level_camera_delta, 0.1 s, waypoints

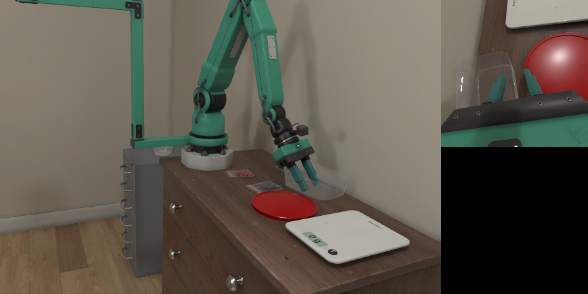R 263 368 965, 46 78 -42, -76 10 -64, 40. Camera 408, 1 27 96, 100 -5 0

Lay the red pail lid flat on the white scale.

R496456489512517496500
